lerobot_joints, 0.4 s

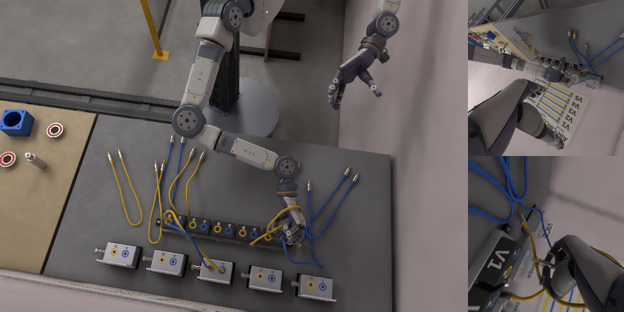R joints 28 67 -36 89 -3 -65 12, 562 -666 113, -4 -92 -38, 100 -4 0, 0, tips 16 36 105, 18 58 108, 6 45 63, -10 43 56, -22 42 51. L joints 116 5 -118 87 39 19 -42, 540 -250 330, 55 -84 2, 71 48 52, 96, tips 15 12 123, 21 -106 124, 4 -106 125, -13 -107 122, -28 -104 102. Torso joints 709. Base. Camera 548 -877 1184, -22 32 -92, 84 55 -1
{"right_j1.pos": 28.0, "right_j2.pos": 67.4, "right_j3.pos": -36.1, "right_j4.pos": 88.7, "right_j5.pos": -3.2, "right_j6.pos": -64.7, "right_j7.pos": 12.4, "right_grip.pos": 0, "right_thumb_x.pos": 16.0, "right_thumb_y.pos": 36.3, "right_thumb_z.pos": 104.7, "right_index_x.pos": 18.4, "right_index_y.pos": 57.5, "right_index_z.pos": 108.0, "right_middle_x.pos": 6.4, "right_middle_y.pos": 44.9, "right_middle_z.pos": 63.4, "right_ring_x.pos": -10.0, "right_ring_y.pos": 43.1, "right_ring_z.pos": 55.8, "right_little_x.pos": -21.7, "right_little_y.pos": 41.6, "right_little_z.pos": 50.8, "left_j1.pos": 116.3, "left_j2.pos": 4.7, "left_j3.pos": -118.1, "left_j4.pos": 86.8, "left_j5.pos": 38.7, "left_j6.pos": 18.8, "left_j7.pos": -42.2, "left_grip.pos": 100, "left_thumb_x.pos": 15.0, "left_thumb_y.pos": 12.0, "left_thumb_z.pos": 123.1, "left_index_x.pos": 21.1, "left_index_y.pos": -105.7, "left_index_z.pos": 124.2, "left_middle_x.pos": 4.0, "left_middle_y.pos": -106.2, "left_middle_z.pos": 125.3, "left_ring_x.pos": -12.6, "left_ring_y.pos": -106.9, "left_ring_z.pos": 121.6, "left_little_x.pos": -28.2, "left_little_y.pos": -104.4, "left_little_z.pos": 102.2, "t1.pos": 708.6, "forward.pos": 0.0, "left.pos": 0.0, "turn_left.pos": 0.0}

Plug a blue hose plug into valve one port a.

{"right_j1.pos": 28.0, "right_j2.pos": 65.3, "right_j3.pos": -36.4, "right_j4.pos": 87.0, "right_j5.pos": -8.4, "right_j6.pos": -66.5, "right_j7.pos": 15.1, "right_grip.pos": 0, "right_thumb_x.pos": 18.2, "right_thumb_y.pos": 45.2, "right_thumb_z.pos": 100.8, "right_index_x.pos": 20.5, "right_index_y.pos": 46.1, "right_index_z.pos": 101.5, "right_middle_x.pos": 6.4, "right_middle_y.pos": 45.4, "right_middle_z.pos": 62.1, "right_ring_x.pos": -10.1, "right_ring_y.pos": 43.3, "right_ring_z.pos": 55.6, "right_little_x.pos": -21.5, "right_little_y.pos": 42.1, "right_little_z.pos": 50.3, "left_j1.pos": 116.3, "left_j2.pos": 4.6, "left_j3.pos": -118.1, "left_j4.pos": 86.7, "left_j5.pos": 38.7, "left_j6.pos": 18.8, "left_j7.pos": -42.2, "left_grip.pos": 100, "left_thumb_x.pos": 15.0, "left_thumb_y.pos": 12.0, "left_thumb_z.pos": 123.1, "left_index_x.pos": 21.1, "left_index_y.pos": -105.7, "left_index_z.pos": 124.2, "left_middle_x.pos": 4.0, "left_middle_y.pos": -106.2, "left_middle_z.pos": 125.3, "left_ring_x.pos": -12.6, "left_ring_y.pos": -106.9, "left_ring_z.pos": 121.5, "left_little_x.pos": -28.1, "left_little_y.pos": -104.4, "left_little_z.pos": 102.2, "t1.pos": 708.5, "forward.pos": 0.1, "left.pos": 0.0, "turn_left.pos": 0.0}
